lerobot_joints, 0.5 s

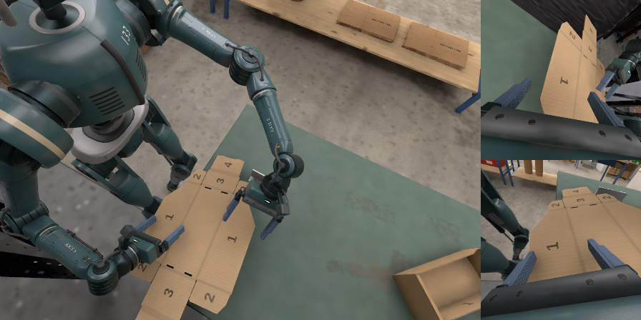R joints -20 24 18 117 -94 90 -102, 302 -219 27, 17 83 -53, 93 5 37, 100. L joints 77 2 -92 50 -52 59 -47, 520 -137 97, -20 -71 -68, -94 -5 33, 110. Torso joints 467. Base. Camera 529 -293 795, -13 43 -89, 91 40 6
{"right_j1.pos": -20.0, "right_j2.pos": 23.6, "right_j3.pos": 18.5, "right_j4.pos": 117.2, "right_j5.pos": -94.3, "right_j6.pos": 90.3, "right_j7.pos": -102.1, "right_grip.pos": 91, "left_j1.pos": 77.1, "left_j2.pos": 2.0, "left_j3.pos": -91.9, "left_j4.pos": 49.8, "left_j5.pos": -52.4, "left_j6.pos": 59.1, "left_j7.pos": -47.4, "left_grip.pos": 100, "t1.pos": 467.0, "forward.pos": 0.0, "left.pos": 0.0, "turn_left.pos": 0.0}

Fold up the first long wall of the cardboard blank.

{"right_j1.pos": -18.1, "right_j2.pos": 25.0, "right_j3.pos": 16.7, "right_j4.pos": 115.2, "right_j5.pos": -94.4, "right_j6.pos": 91.6, "right_j7.pos": -98.2, "right_grip.pos": 91, "left_j1.pos": 73.9, "left_j2.pos": 3.1, "left_j3.pos": -92.5, "left_j4.pos": 53.4, "left_j5.pos": -51.8, "left_j6.pos": 57.7, "left_j7.pos": -44.7, "left_grip.pos": 100, "t1.pos": 467.0, "forward.pos": 0.0, "left.pos": 0.0, "turn_left.pos": 0.0}
